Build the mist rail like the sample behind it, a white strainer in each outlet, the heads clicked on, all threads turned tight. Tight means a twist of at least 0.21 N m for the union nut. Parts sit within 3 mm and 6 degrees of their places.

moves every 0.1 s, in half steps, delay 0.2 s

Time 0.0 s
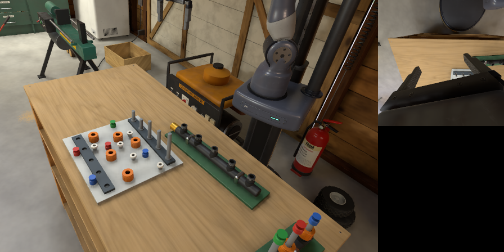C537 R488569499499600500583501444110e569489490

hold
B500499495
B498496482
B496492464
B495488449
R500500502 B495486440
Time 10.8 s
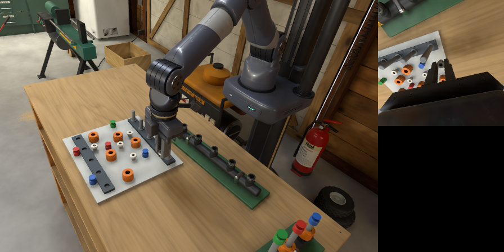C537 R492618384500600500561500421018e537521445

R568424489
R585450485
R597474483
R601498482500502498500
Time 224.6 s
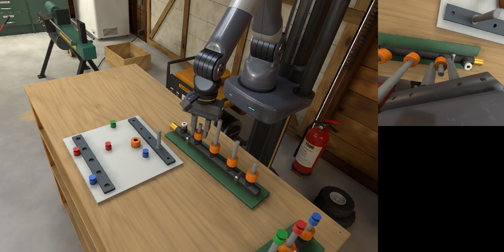C537 R518625410500600500408500539029e550504458

R500500502500500500508
hold
hold
R500500502500492500500
R500498502500454500500
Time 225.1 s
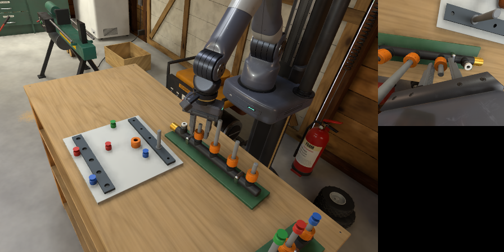C537 R517625410500600500408500539037e550504458

R502498502500412500500
R502498502500392500500
R500498502500388498500
R500498502498388498500
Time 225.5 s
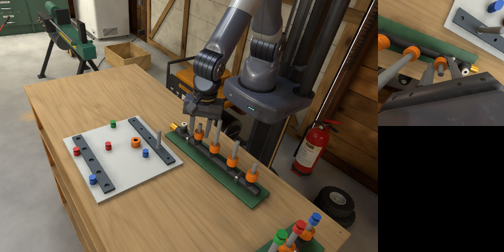C537 R518625410500600500400500496037e550504457

R500498502498390500500
R502498502500390500500
R502498500500388500500
R500500502500388498500
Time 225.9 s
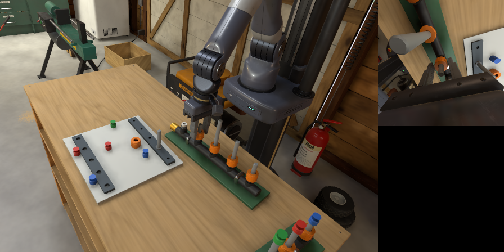C537 R517625410500600500436500423037e550504458

R500500502500388498500
R500500502498388500500
R500498502498390500500
R500498502500388500500
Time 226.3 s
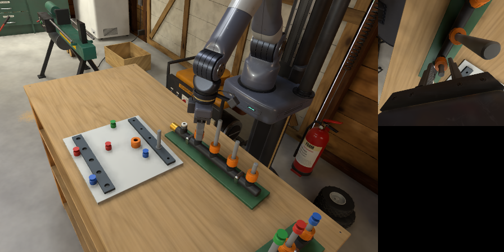C537 R517625410500600500515500401037e550504457

R500498502500388500500
R502498502500388498500
R500498502500388498500
R500500502500388500500
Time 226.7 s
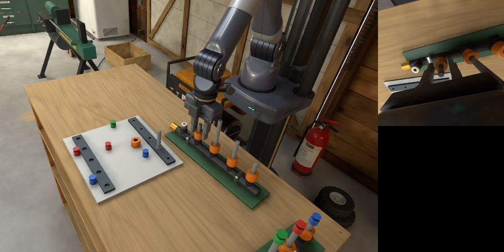C537 R517625410500600500583500444037e550504458

R500500502498390500500
R502498502498390500500
R500498502500388500500
R500498502500388500500
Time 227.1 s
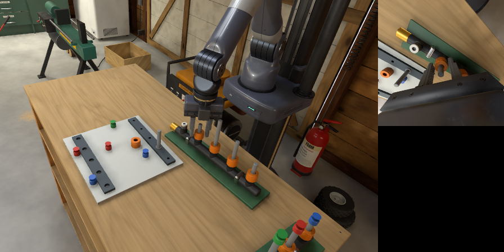C537 R517625410500600500597500525037e550504458

R500500502500388500500
R502500502500390500500
R502500502500390500500
R500498502498390498500
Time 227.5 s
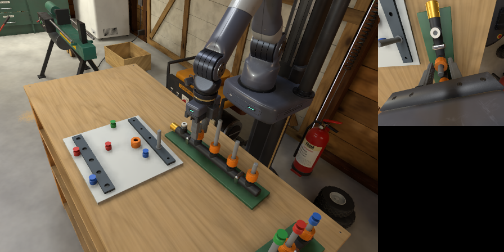C537 R517625410500600500546500589037e550504457

R500498502498388498500
R500498502500388500500
R500498502500396500500
R500498500500436500500
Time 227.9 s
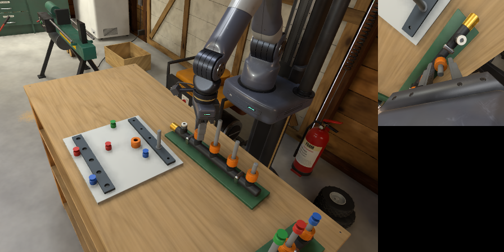C537 R517625410500600500465500594037e550504458

R500500502498478500500
hold
R500498502500500500500
hold
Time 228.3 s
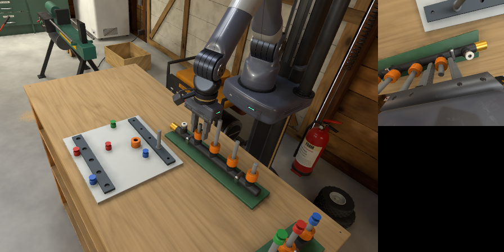C537 R517625410500600500432500573037e550504458

R502500502500500500463
hold
hold
R500498502
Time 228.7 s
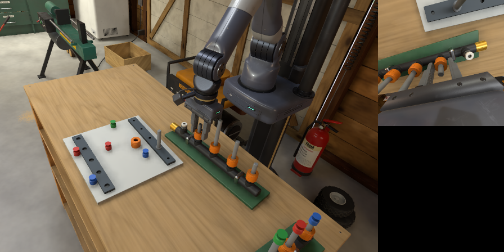C537 R518625410500600500432500573031e550504458

hold
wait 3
R500498502500546500500
R500500502500594500500
R500500502500610500500
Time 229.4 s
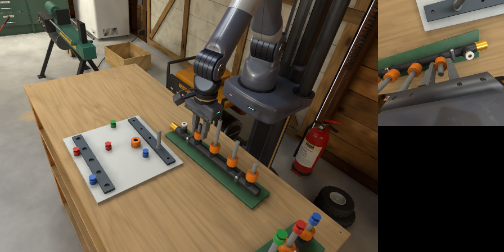C537 R518625410500600500435500576029e550504457

R500500502500612502500
R500500502502612502500
R500500502502612500500
R500502502500612500500
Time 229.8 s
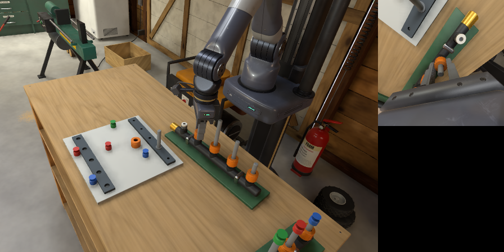C537 R518625410500600500511500599029e550504457

R500502502502610500500
R500502502502612500500
R500500502502612500500
R500502502502612500500
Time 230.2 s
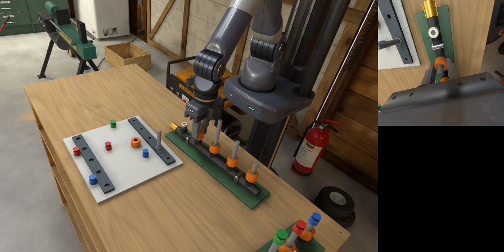C537 R518625410500600500581500559029e550505457

R500502502502610500500
R500502502500612500500
R499500504500614500500
R499500504500612500500
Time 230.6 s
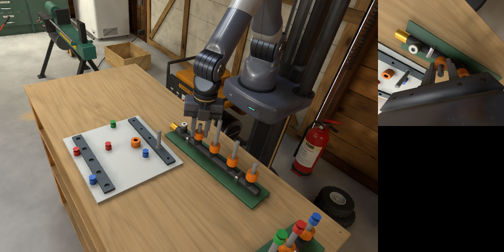C537 R517625410500600500598500480029e550505457

R499500504502612500500
R499500504502612500500
R499500504502612500500
R499500504502612500500
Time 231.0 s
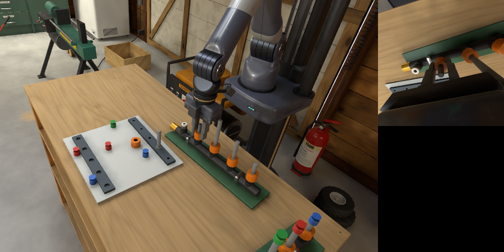C537 R517626410500600500550500413029e550505457

R499500504502612502500
R501500504502612500500
R501500504502612500500
R502500502502612500500
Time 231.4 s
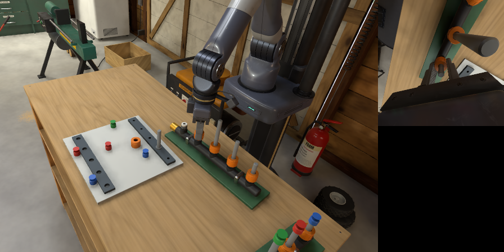C537 R517626410500600499469499405029e550505458

R502500502502610500500
R502500502502612500500
R502500502502612500500
R502500502502612500500
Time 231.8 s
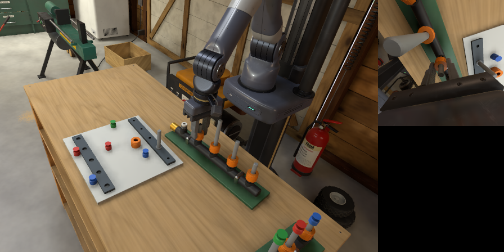C537 R517626410500600499409499459029e550504457

R500500502500604500500
R500500502500564500500
R500500502500524500500
hold
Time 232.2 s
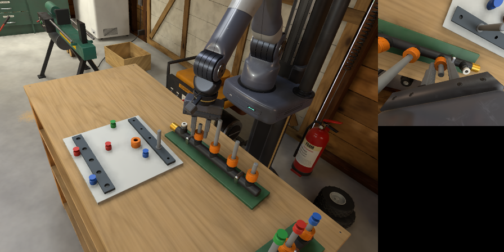C537 R518626410500600500406500535029e550505457

hold
R500500502500500500510
R500500502500500500508
hold
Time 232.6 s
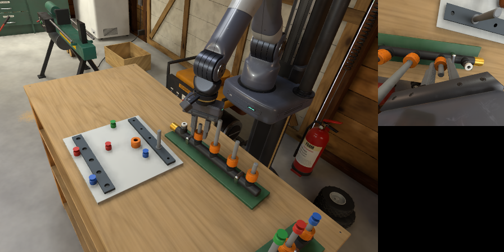C537 R518626410500600500408500539029e550505457

hold
R502498502500492500500
R500498502500452500500
R500498502500412500500
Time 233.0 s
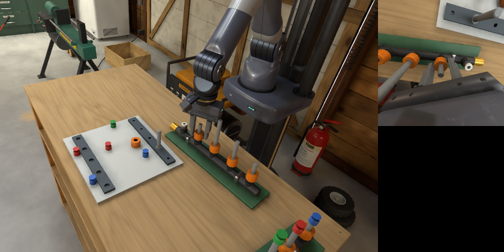C537 R517626410500600500408500539037e550505457

R500498502500392498500
R502498502500388498500
R500498500498388500500
R500498500498390500500
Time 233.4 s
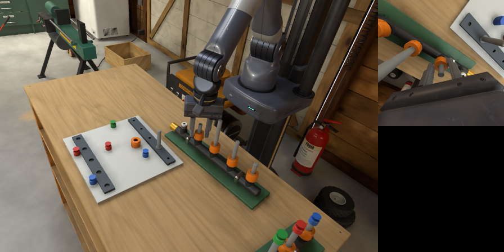C537 R518626410500600500403500475037e550505457

R500498502500388500500
R500498502500388498500
R500500502500390498500
R500500502498390500500
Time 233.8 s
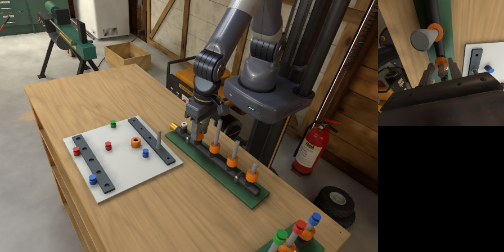C537 R517626410500600500454500411037e550505457

R502498502498388500500
R502498502500388500500
R500500502500390500500
R500500502500388498500
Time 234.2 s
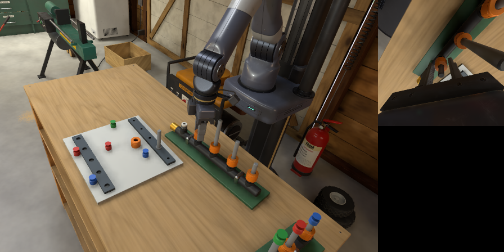C537 R518626410500600500535500406037e550505457

R500498502500388498500
R500498502500390500500
R500498502498388500500
R500498502498388500500
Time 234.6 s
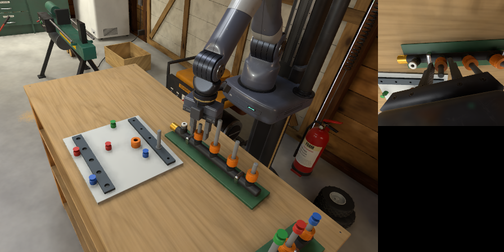C537 R517626410500600501593500463037e550505457

R500498502500390500500
R502500502500390500500
R502500502500390500500
R500498502500388500500
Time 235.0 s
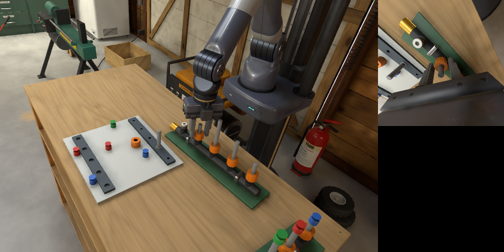C537 R517626410500600500590500544037e550505457

R500498502500388498500
R500500502498390498500
R500500502498388500500
R500498502500388500500
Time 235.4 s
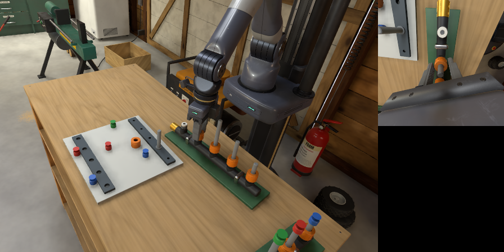C537 R517626410500600500527499596037e550505457

R502498502500388500500
R500498502498396500500
R500498502498436500500
R500500502500478500500
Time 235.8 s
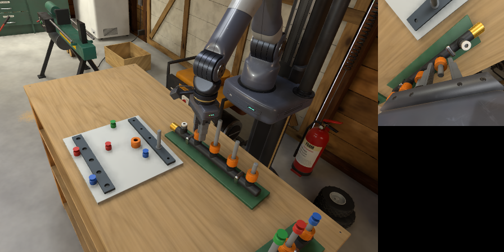C537 R518626410500600500447500585037e550505457

R502500502500496500500
hold
R500498502
R500498502500500500463
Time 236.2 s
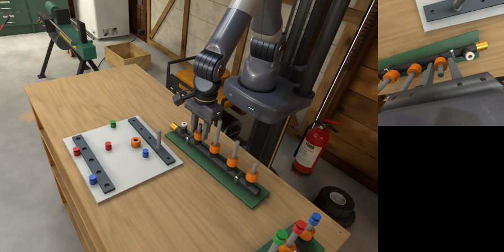C537 R518626410500600500432500573037e550505457

hold
hold
hold
hold
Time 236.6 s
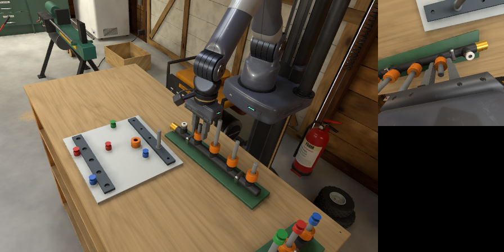C537 R518626410500600500432500573029e550505457

hold
R500500502500548500500
R500500502500594500500
R500500502500610500500
R500500502500612500500
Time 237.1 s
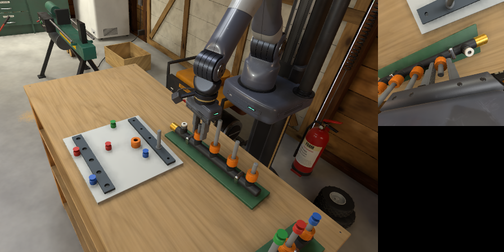C537 R518626410500600500460500592029e550505457

R500502502502610500500
R500502502502610500500
R500502502502612500500
R500502502502612500500
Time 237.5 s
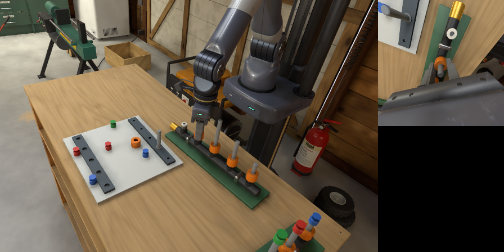C537 R518626410500600500541500591029e550505457

R500502502502612500500
R500502502502610500500
R500502502502610500500
R500502502502612500500
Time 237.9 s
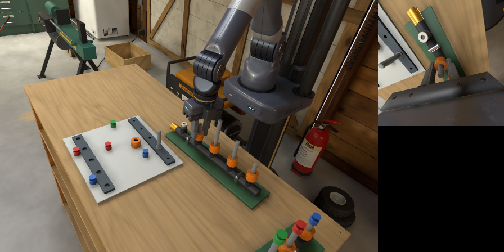C537 R518626410500600500595500531029e550505457

R500502502502612500500
R500502502500612500500
R499500504500612500500
R499500504502612500500
